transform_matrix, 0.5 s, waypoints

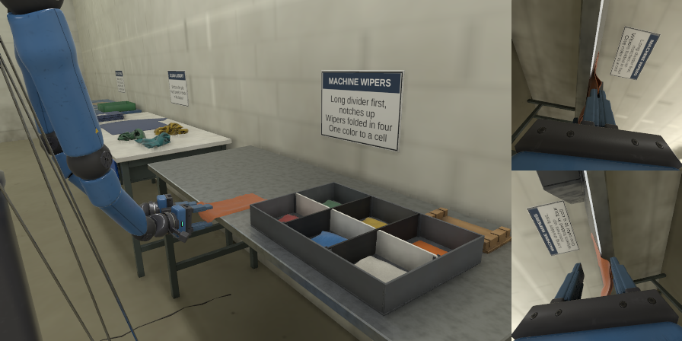R 477 0 14, 99 13 -11, -11 0 -99, 50. L 463 100 19, 98 -18 -5, 5 0 100, 2. Base. Camera 59 -1094 512, 47 84 -29, 87 -50 -5
right matrix: 0.128 -0.108 0.986 0.477 -0.992 0.004 0.129 0.000 -0.018 -0.994 -0.106 0.014; gripper: 0.050
left matrix: 0.177 0.048 0.983 0.463 0.984 0.001 -0.177 0.100 -0.009 0.999 -0.047 0.019; gripper: 0.002
base: 0.000 0.000 0.000

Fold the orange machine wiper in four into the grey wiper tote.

right matrix: 0.127 -0.108 0.986 0.476 -0.992 0.005 0.129 0.000 -0.019 -0.994 -0.106 0.014; gripper: 0.000
left matrix: 0.177 0.049 0.983 0.463 0.984 0.001 -0.177 0.100 -0.009 0.999 -0.048 0.019; gripper: 0.000
